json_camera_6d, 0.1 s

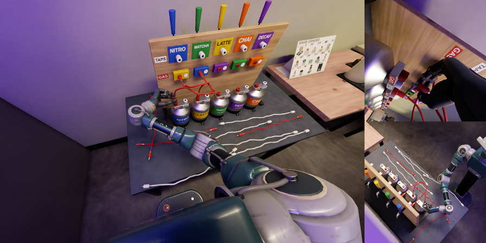R -47 -126 662, 94 -14 30, -29 -79 55, 12, tips 14 32 125, 24 59 126, 7 59 125, -10 43 56, -22 42 51. Base. Head -16 56. Camera 719, 0 -56 -83
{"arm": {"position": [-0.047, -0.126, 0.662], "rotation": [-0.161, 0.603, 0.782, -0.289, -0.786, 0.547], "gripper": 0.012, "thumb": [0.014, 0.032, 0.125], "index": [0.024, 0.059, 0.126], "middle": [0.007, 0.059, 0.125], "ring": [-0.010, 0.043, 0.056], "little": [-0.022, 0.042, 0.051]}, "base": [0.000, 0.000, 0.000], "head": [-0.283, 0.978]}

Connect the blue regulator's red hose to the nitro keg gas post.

{"arm": {"position": [-0.043, -0.134, 0.672], "rotation": [-0.151, 0.609, 0.779, -0.288, -0.781, 0.555], "gripper": 0.000, "thumb": [0.016, 0.051, 0.119], "index": [0.022, 0.048, 0.122], "middle": [0.006, 0.051, 0.121], "ring": [-0.010, 0.043, 0.056], "little": [-0.022, 0.042, 0.051]}, "base": [0.000, 0.000, 0.000], "head": [-0.283, 0.977]}
